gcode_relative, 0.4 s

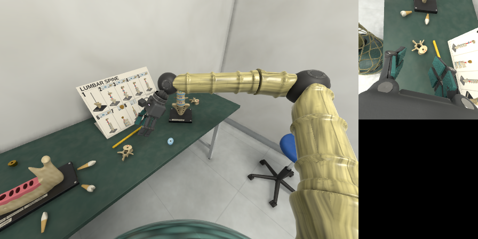R 595 113 150, -18 56 -80, 95 31 0, 66. Base. Head -6 40. Camera 135 -9 573, 76 -8 -65, -10 -99 0

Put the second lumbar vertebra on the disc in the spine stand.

G91 G1 X-8.4 Y27.6 Z-17.7 A0.0 B0.3 C16.9 S66.2
